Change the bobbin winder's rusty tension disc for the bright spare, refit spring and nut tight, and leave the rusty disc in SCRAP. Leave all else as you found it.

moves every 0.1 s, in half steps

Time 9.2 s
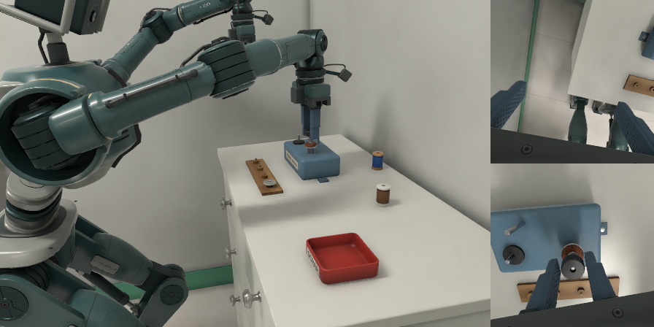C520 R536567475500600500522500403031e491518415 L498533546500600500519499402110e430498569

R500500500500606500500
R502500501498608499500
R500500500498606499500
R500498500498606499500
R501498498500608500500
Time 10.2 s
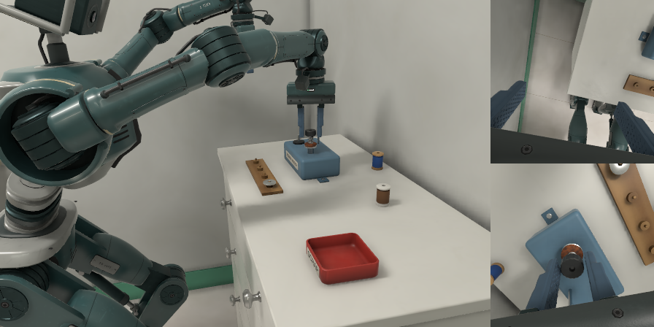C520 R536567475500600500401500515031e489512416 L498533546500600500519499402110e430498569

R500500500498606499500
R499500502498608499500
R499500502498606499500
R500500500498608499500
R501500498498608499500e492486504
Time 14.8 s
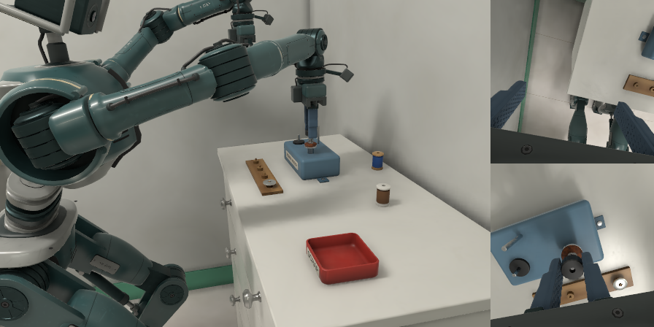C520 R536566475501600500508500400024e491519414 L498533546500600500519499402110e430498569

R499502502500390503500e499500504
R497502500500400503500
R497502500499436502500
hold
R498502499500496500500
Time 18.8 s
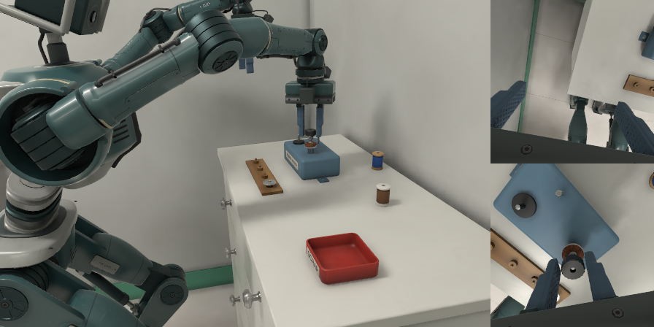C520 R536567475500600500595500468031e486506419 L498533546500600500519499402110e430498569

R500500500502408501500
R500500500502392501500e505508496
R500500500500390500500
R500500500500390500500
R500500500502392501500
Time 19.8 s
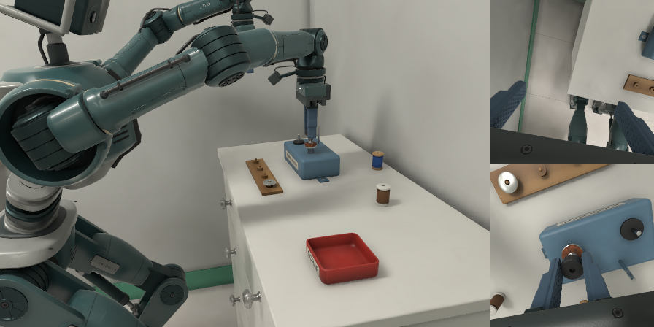C520 R535566475500600500482500598025e489512416 L498533546500600500519500402110e430498569

R502500501502390501500e503506500
R502500501502390501500
R503500502502392501500
R503500502502392501500
R503502502503392500500
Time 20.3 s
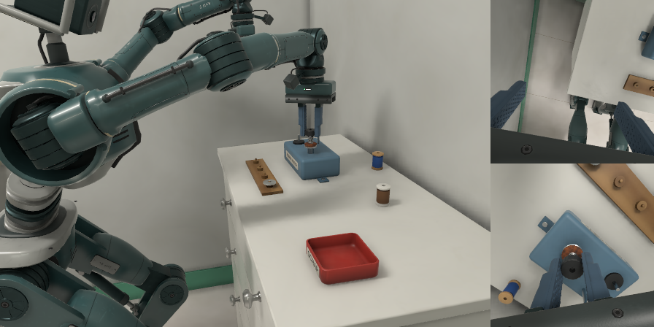C520 R536566475500600499406501534025e490514416 L498533546500600500519500402110e430498569

R500502503503392502500
R500502503503392502500
R500502503502390501500
R500502503500390503500
R500502503500390503500e499504502
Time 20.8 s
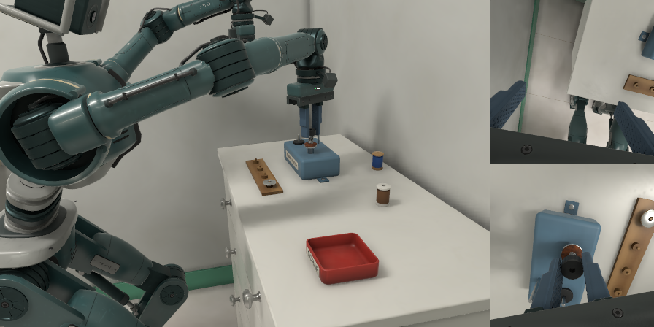C520 R536566475500600500424500435024e491517415 L498533546500600500519500402110e430498569

R500502503500390503500
R499502502500392503500
R499502502500392503500
R499502502500390503500
R499502502500392503500
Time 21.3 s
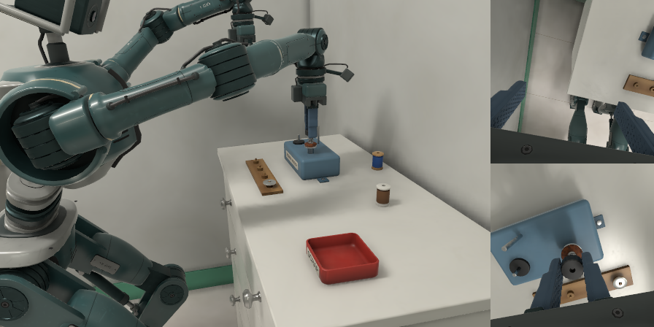C520 R536566475500600500507500400024e491518415 L498533546500600500519499402110e430498569

R499502502502392501500
R500502500502398501500
R500502500502436501500
hold
R500502500500496500500
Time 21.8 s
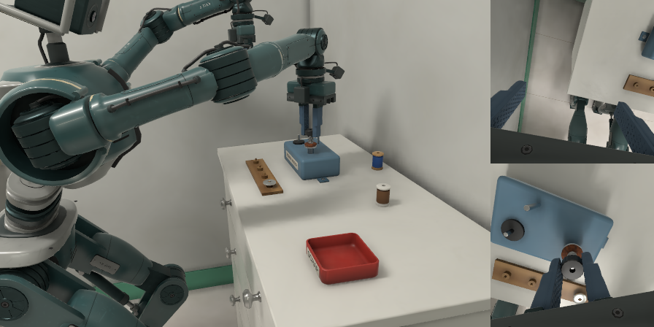C520 R536566475500600500569500428024e492520415 L498533546500600500519499402110e430498569

hold
R500502500500508500510
R500502500500548500507
R500500500500588500500
R500498500500606500500e498488503
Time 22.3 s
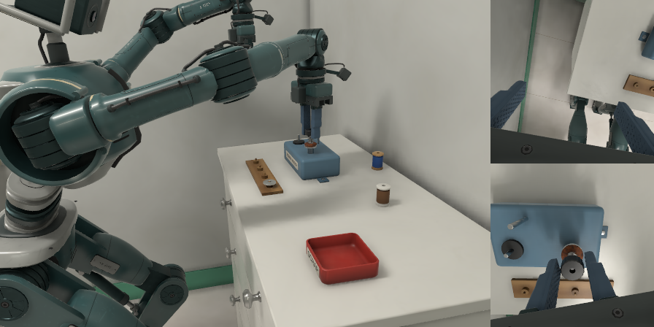C520 R536566475500600500531500405031e492520415 L498533546500600500519499402110e430498569

R500498500498610499500
R500500500498608499500
R500500500498610499500
R500500500500610500500
R500500500500610497500
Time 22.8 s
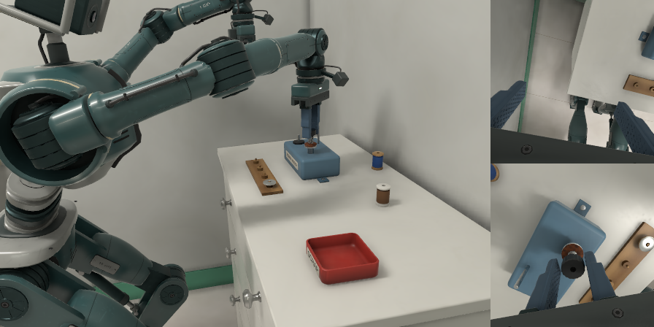C520 R536566475500600500433500426031e491517415 L498533546500600500519499402110e430498569

R501500498498610499500
R500500500500608500500
R500500500498608499500e495486504
R500500500498610499500
R499498502500610497500
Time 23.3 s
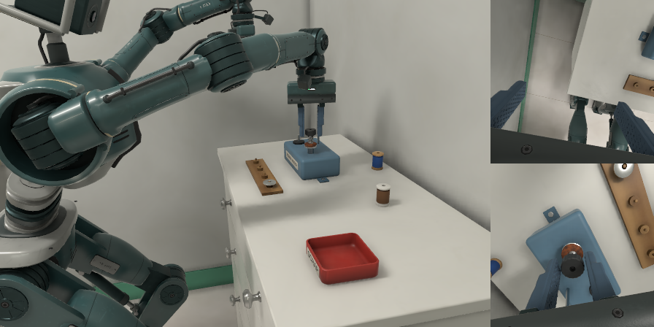C520 R536566475500600500402500520031e490515416 L498533546500600500519499402110e430498569

R500500500498610499500
R500500500500610500500
R500500500498608499500
R500500500498608499500
R500500500500610497500
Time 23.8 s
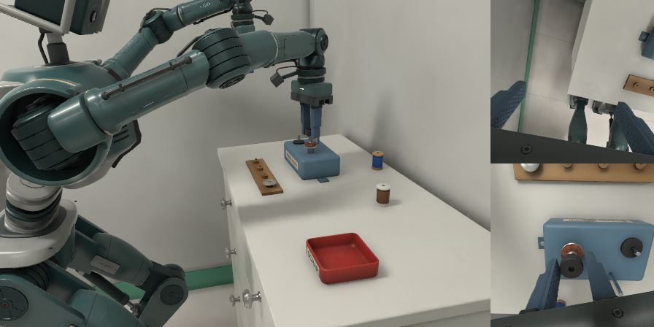C520 R536566475500600500469500595031e489513416 L498533546500600500519499402110e430498569

R500500500498608499500
R500500500500608500500e494486505
R500500500498608499500
R500498500498610499500
R500500500500610500500
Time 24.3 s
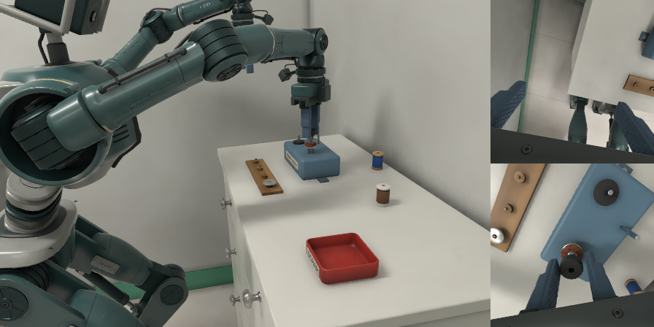C520 R536566475500600500559500581031e488510417 L498533546500600500519499402110e430498569

R500500500498608499500
R500500500498608499500
R500500500498608499500
R500500500500608500500
R499498502500602500500
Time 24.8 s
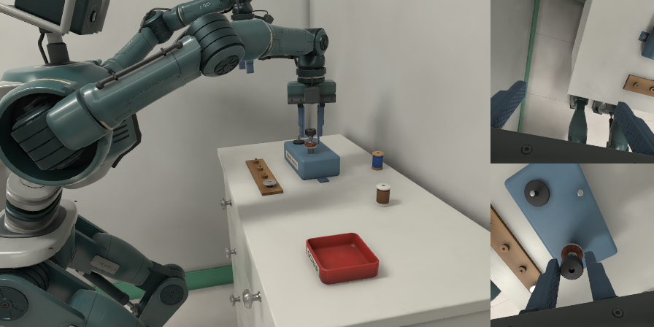C520 R536566475500600500598500481031e487508419 L498533546500600500519499402110e430498569

R500500500498564499500
R500500500498522499500
hold
hold
R500500500502452501468e501500498
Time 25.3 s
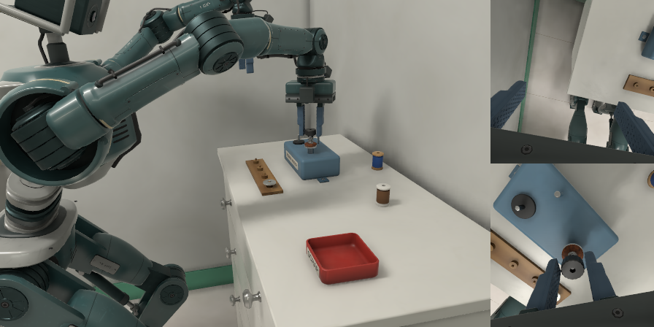C520 R536566475500600499594500467031e486507419 L498533546500600500519499402110e430498569

R500500500502406501500
R501502498502392501500
R501502498502392501500
R501502498500390500500
R501502498500390500500
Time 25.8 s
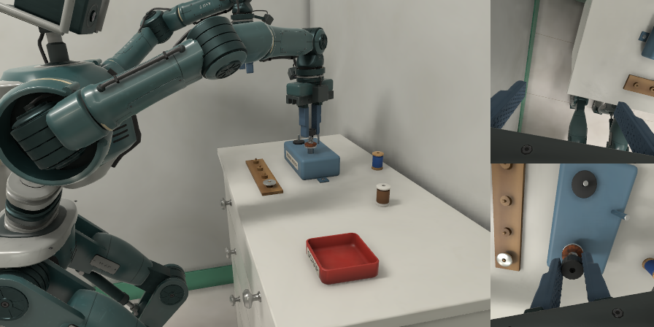C520 R536566475500600500576500565025e487509418 L498533546500600500519499402110e430498569

R501502498502390501500
R503502500502392501500
R503502500502392501500
R503502500502390501500
R503502500502390501500
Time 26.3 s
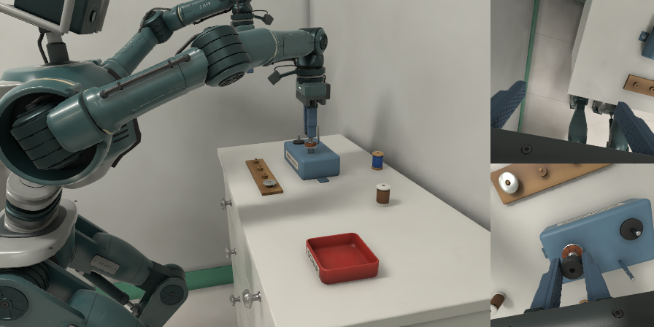C520 R535566475500600500482500598025e489512416 L498533546500600500519499402110e430498569

R504502501502392501500
R503502502502392501500e499504502
R503502502503392500500
R503502502503392500500
R503502502502390501500
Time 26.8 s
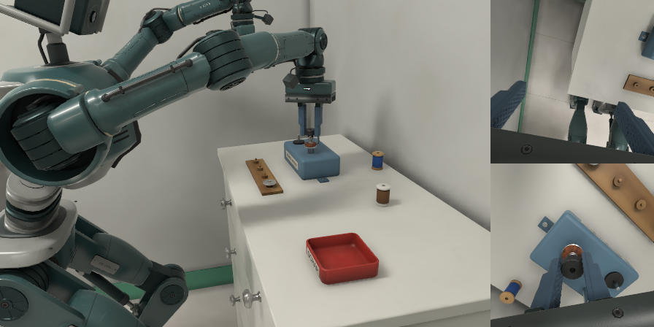C520 R536566475500600499406501535025e490514415 L498533546500600500519500402110e430498569

R502502504503390502500
R502502504503390502500
R500502503502390501500
R500502503502390501500
R500502503500390503500
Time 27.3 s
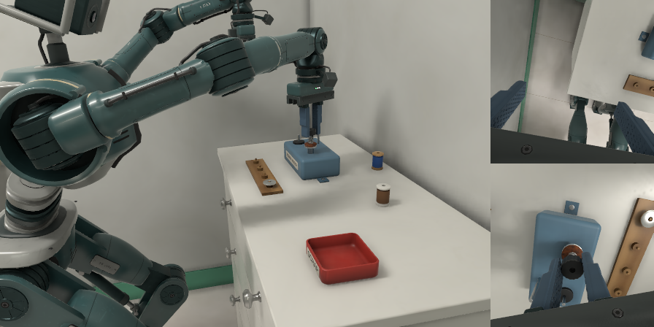C520 R536566475501600500423500436025e491516415 L498533546500600500519500402110e430498569

R500502503500390503500
R499502502500392503500
R499502502500392503500
R499502502500390503500
R499502502500390503500
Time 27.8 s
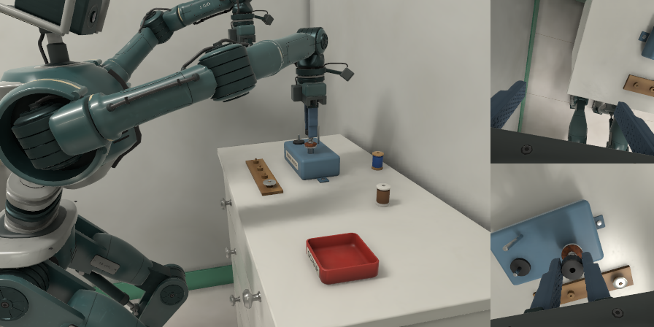C520 R536566475501600500517500402025e491519415 L498533546500600500519499402110e430498569

R497502500500390503500e500500503
R498502499500400503500
R498502499499438502500
hold
hold
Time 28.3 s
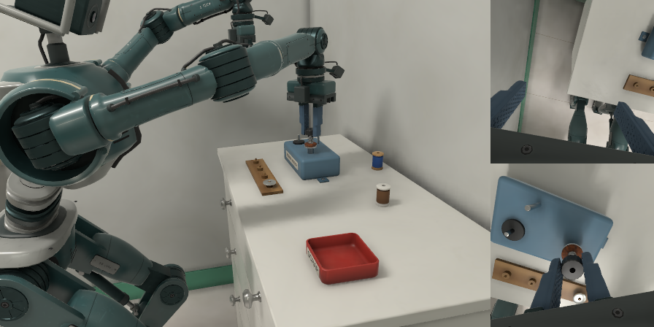C520 R536566475500600500569500428025e491519415 L498533546500600499519499402110e430498569

hold
R498502499500546500510
R498502499500592500507
R500500500500608500500
R500500500498608499500
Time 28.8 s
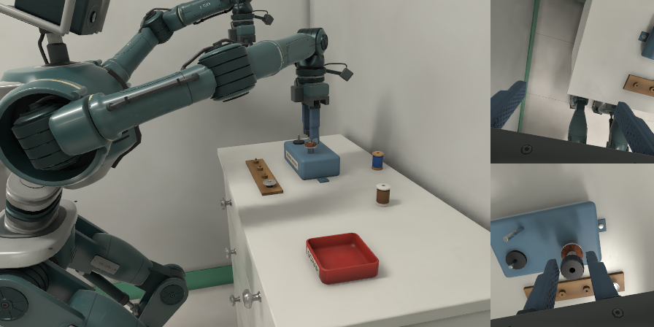C520 R536566475500600500511500401035e491519415 L498533546500600500519499402110e430498569

R500500500498608499500
R500500500500610500500
R500498500500608500500
R500498500498608499500e496486502
R500500500498608499500
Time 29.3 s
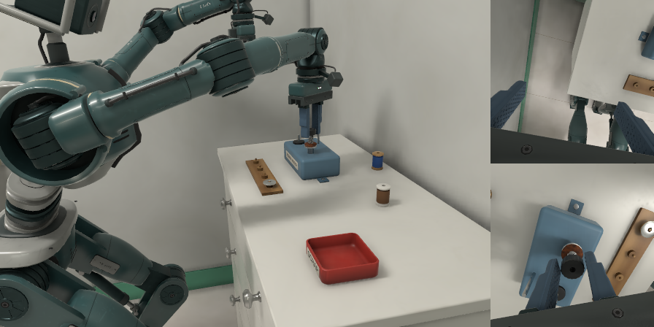C520 R536566475500600500420500440032e491517415 L498533546500600500519499402110e430498569

R500500500498608499500
R500500500498608499500
R500500500500606497500
R500500500500608497500
R500500500500608500500
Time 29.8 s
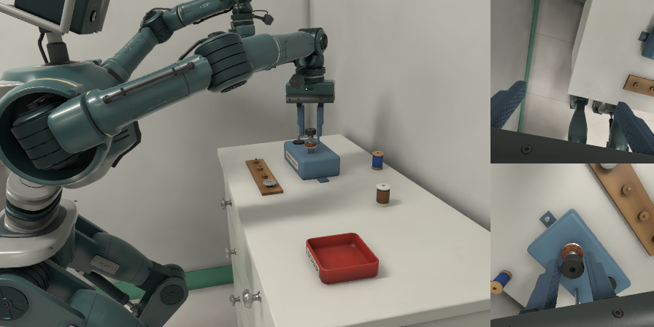C520 R536566475500600500408500538032e490515415 L498533546500600500519499402110e430498569

R500500500500610500500
R500500500498608499500e494486505
R500500500498608499500
R500498500498608499500
R500500500498610499500
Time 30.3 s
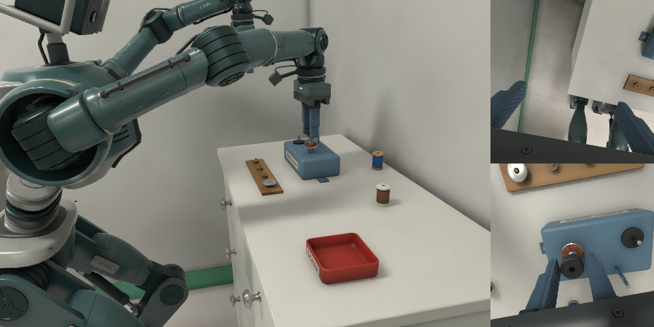C520 R536566475500600499486500599032e489512416 L498533546500600500519499402110e430498569

R500500500498608499500
R499500502500608500500
R500500500498608499500
R500500500498608499500
R500500500498608499500
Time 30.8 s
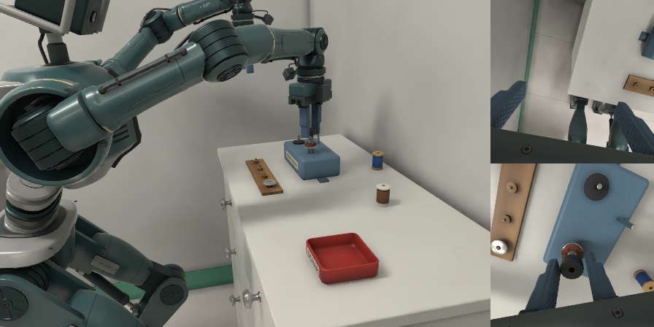C520 R536566475500600500578500562032e488510417 L498533546500600500519499402110e430498569

R500500500498610499500e491486505
R500500500500608497500
R500500500500608500500
R500498500500600500500
R500500500500562500500
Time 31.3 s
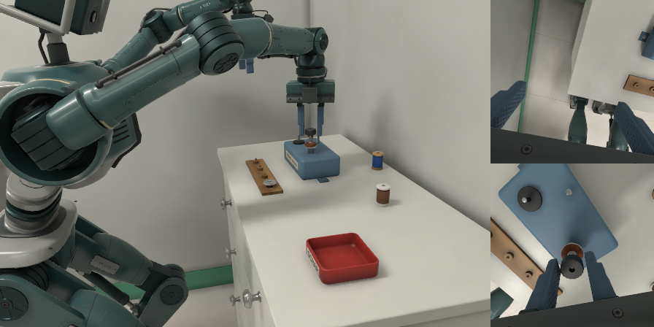C520 R536566475500600500596500471032e486507419 L498533546500600500519499402110e430498569

R500500500500522500500
R500500500
hold
hold
hold
R500500500500456500468
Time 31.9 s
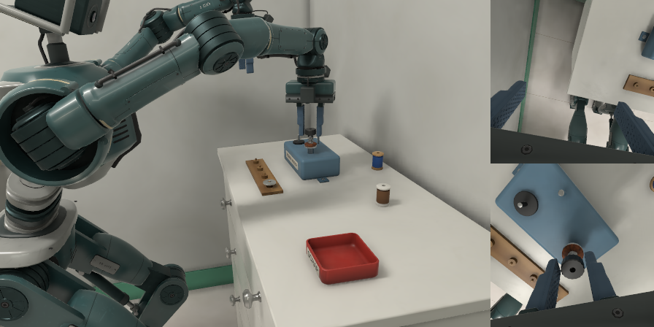C520 R536566475500600500596500471032e486507419 L498533546500600500519499402110e430498569

R500500500500412500500
R501502498500396500500
R500502500502396501500
R500502500502394501500
R500502500502396501500e504504501
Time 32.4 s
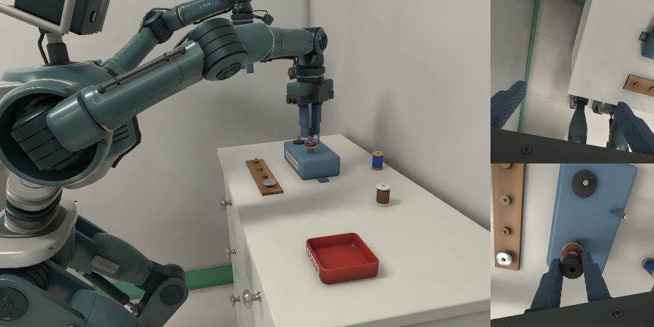C520 R536566475500600500577500564025e488509417 L498533546500600500519499402110e430498569

R500502500500396503500
R503502500500394500500
R503502500502396501500
R502502501502396501500
R502502501500396500500
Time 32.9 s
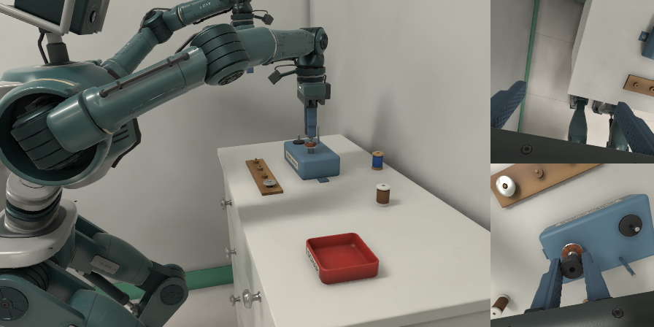C520 R536566475500600500488500599024e489512416 L498533546500600500519499402110e430498569

R502502501500396500500
R502502501502396501500
R502502501502396501500
R502502501502396501500
R502502501502396501500
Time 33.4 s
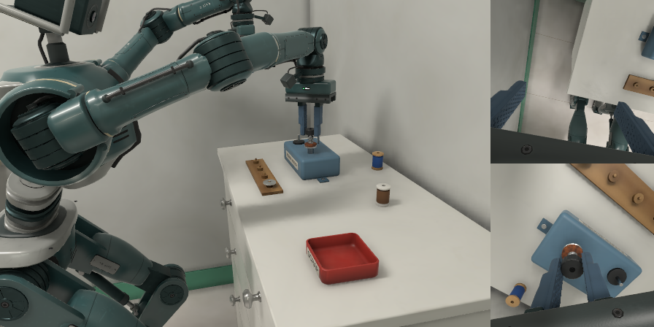C520 R536566475500600499410500543024e490514415 L498533546500600500519499402110e430498569

R502502501502398501500
R502502501502396501500
R502500501502396501500
R500500503500396503500
R500498503500396503500e499502504
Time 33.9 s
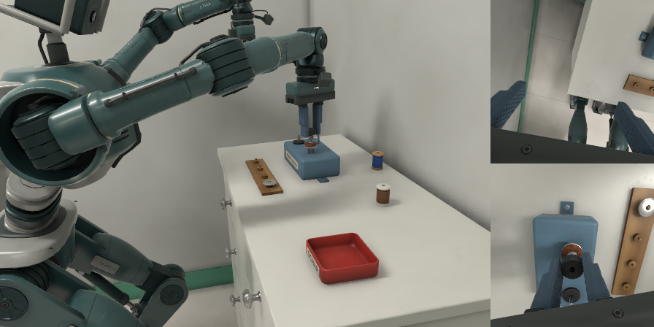C520 R536566475501600499415500448024e491517415 L498533546500600500519500402110e430498569

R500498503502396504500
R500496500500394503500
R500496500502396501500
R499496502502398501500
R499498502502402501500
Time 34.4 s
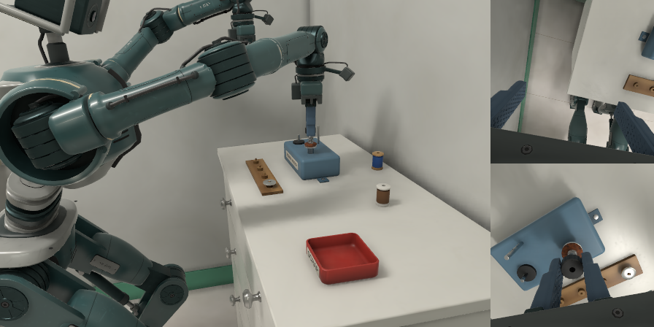C520 R536565475500600500497500400024e491518415 L498533546500600500519499402110e430498569

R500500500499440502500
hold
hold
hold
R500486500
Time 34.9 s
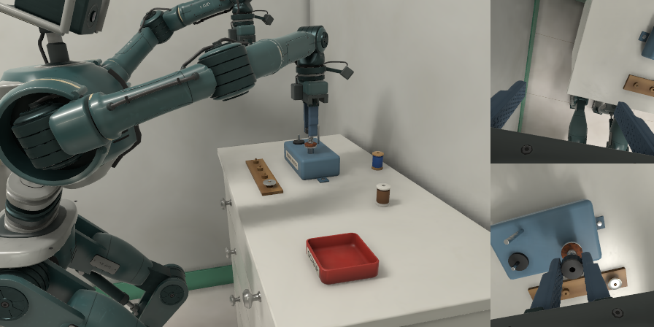C520 R536565475500600499515499401024e491518415 L498533546500600500519499402110e430498569

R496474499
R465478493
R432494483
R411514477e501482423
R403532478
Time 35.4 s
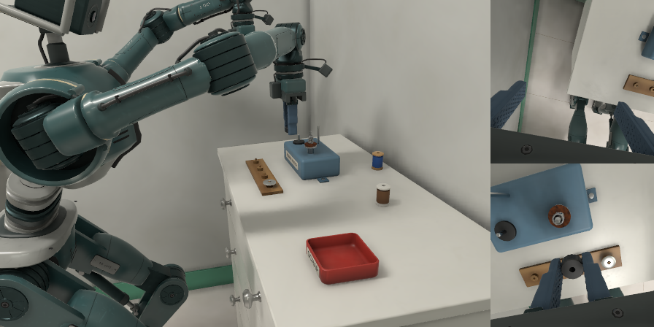C520 R520564471500600500515499401025e491514404 L498533546500600499519499402110e430498569

R412558480502500501500
R428576482
R453582489
R474578495
R490548497
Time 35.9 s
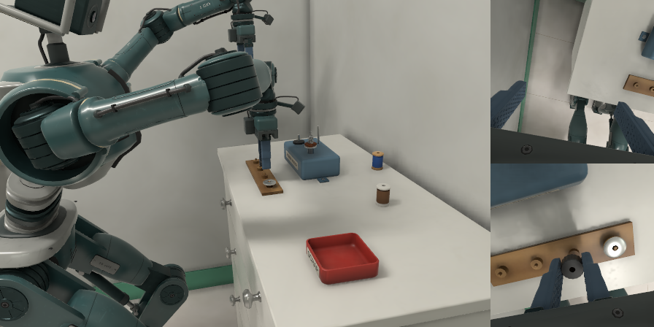C520 R506582468500600500515500401024e493520394 L498533546500600499519499402110e430498569

R497514500
hold
hold
R500506497
R500514497
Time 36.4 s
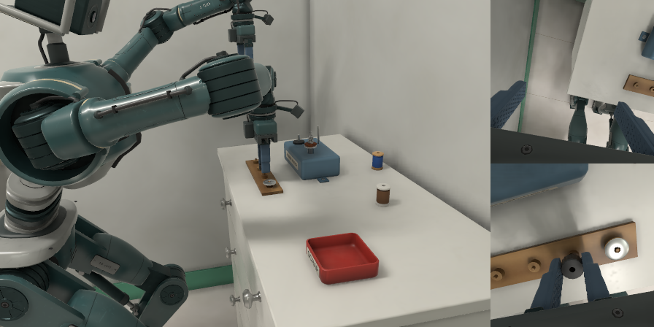C520 R506584468500600500515500401024e493522393 L498533546500600500519499402110e430498569

R500520497
R498520499
R500512500
R500504500
hold
hold
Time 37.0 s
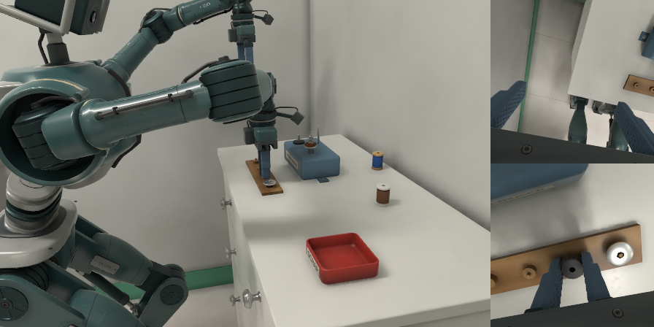C520 R506588467500600500515500401024e493523393 L498533546500600500519499402110e430498569

R500502500500500500510
hold
R500500500
hold
R500488500
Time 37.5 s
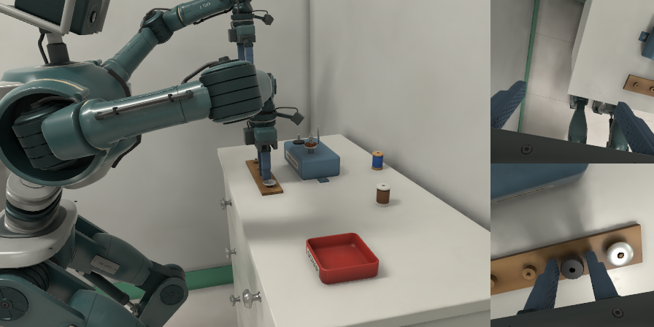C520 R506588467500600500515500401034e493523393 L498533546500600500519499402110e430498569

R500470500
R506446502e493468502
R515424504
R534418508
R557424514
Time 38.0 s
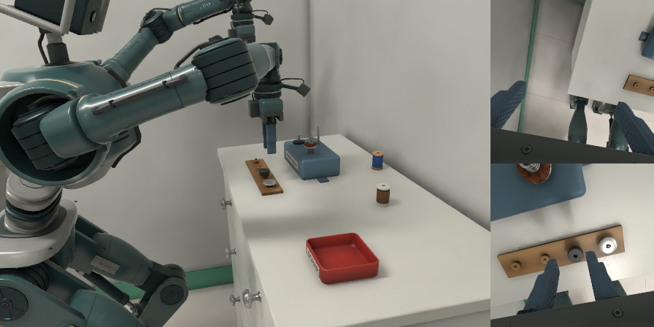C520 R512570469500600500515500401034e492516395 L498533546500600500519500402110e430498569

R577440518
R587458521
R590476521
R583494521
R559514515
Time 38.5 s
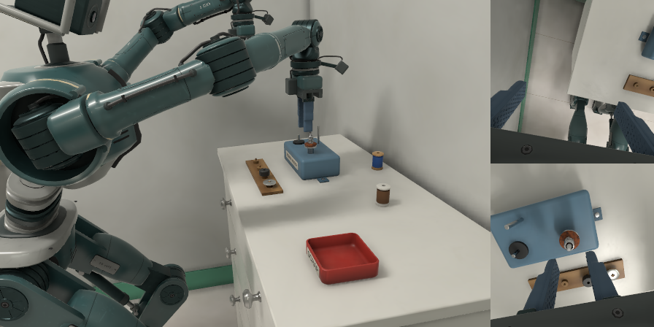C520 R534562475499600500515501401034e491516412 L498533546500600500519500402110e430498569

R528530506
R508538499
R501538498
R500530500
R500514500
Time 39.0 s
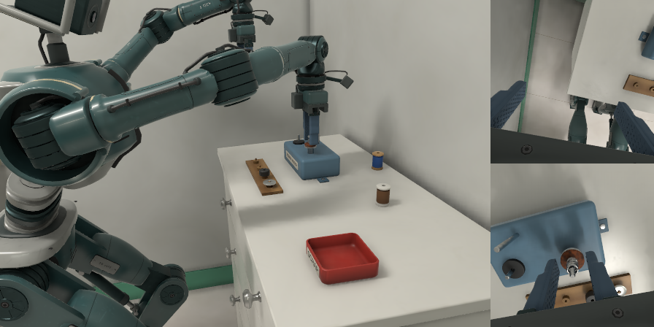C520 R536570475500600500515500401034e492521414 L498533546500600500519499402110e430498569

hold
R500500500
hold
R500500500500500500466
hold
hold
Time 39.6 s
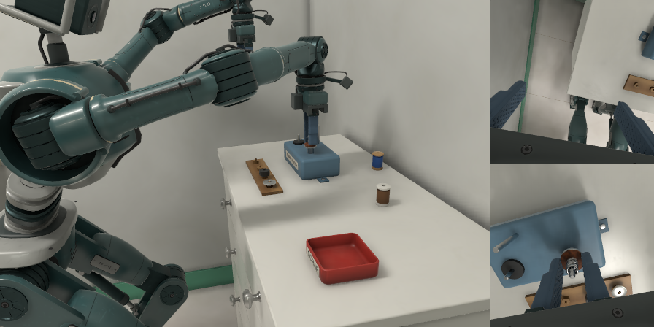C520 R536571475500600500515500401019e492521414 L498533546500600500519499402110e430498569

hold
hold
hold
R500488500
R500470500
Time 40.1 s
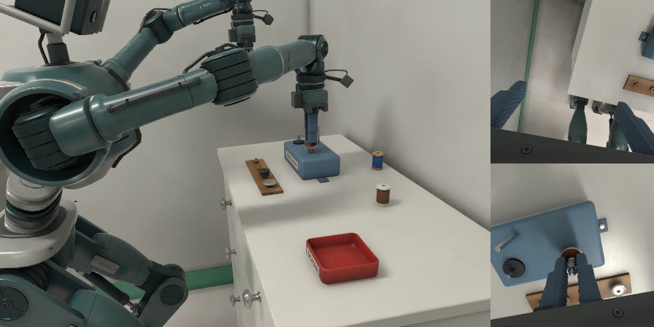C520 R536569475500600500515500401013e492520414 L498533546500600500519499402110e430498569

R499456502
R499452502
R485464503
R460480510
R437496512e499480472
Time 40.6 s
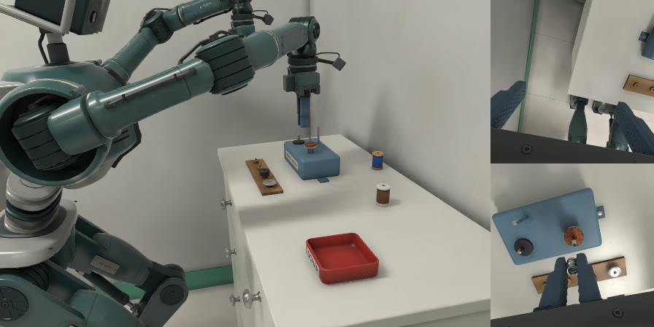C520 R531560476500600500515500401013e491515413 L498533546500600500519499402110e430498569

R422510516
R417524517
R421536515
R427550512
R440566512
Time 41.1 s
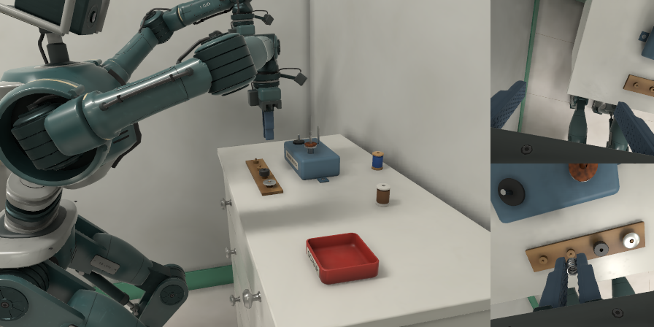C520 R508570480500600500515500401013e491514406 L498533546500600499519499402110e430498569

R458572508
R476568505
R489548501
R497520500
hold
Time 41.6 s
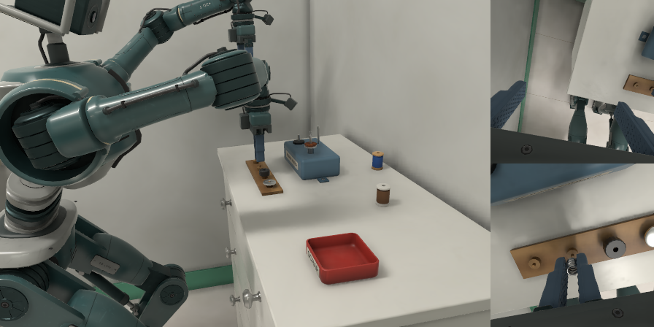C520 R504582481500600500515500401013e493521406 L498533546500600500519499402110e430498569

hold
R500508500
R500518500
R500522500
R500520500
R500512500
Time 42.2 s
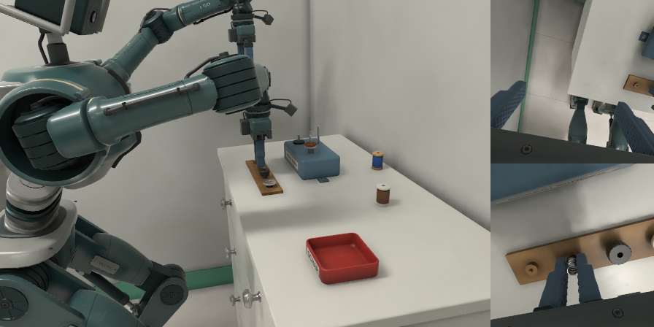C520 R504586481500600500515500401013e493523406 L498533546500600500519499402110e430498569

hold
hold
R500500500498500499528
hold
hold
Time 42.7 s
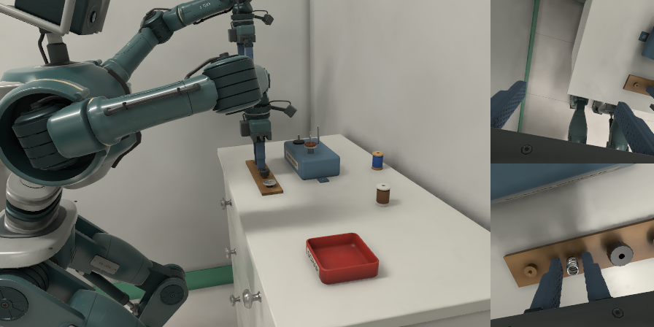C520 R504587481500600500515500401030e493523407 L498533546500600500519499402110e430498569

hold
hold
hold
R500496500
R500478500
R503454500e494472498
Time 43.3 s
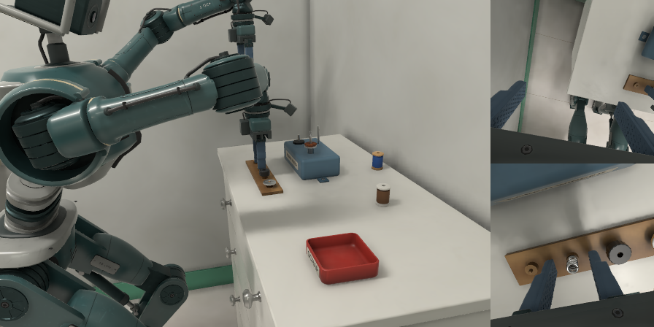C520 R504585481500600500515500401041e493522407 L498533546500600500519499402110e430498569

R512432497e491462498
R526418495
R550424491
R574436486
R591456484
